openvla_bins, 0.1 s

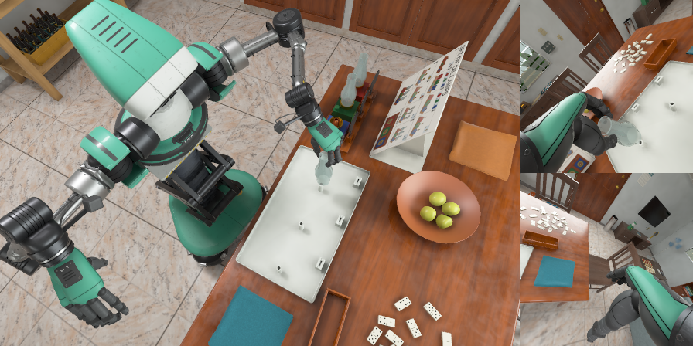R -309 238 657, 9 47 88, 53 73 -44, 96, tips 15 -12 123, 21 106 124, 4 106 125, -13 107 122, -28 104 102. L 201 -45 971, 17 51 84, -67 -56 48, 27, tips 14 -22 124, 24 -64 125, 7 -64 125, -10 -42 56, -22 -41 52. Base. Camera 1092, -10 -47 -88

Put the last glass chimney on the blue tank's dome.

128 128 128 128 128 128 255 128 128 128 128 128 128 128 128 128 128 128 128 128 128 128 132 111 134 127 127 125 32 128 128 128 128 128 128 128 128 128 128 128 128 128 128 128 128 128 128
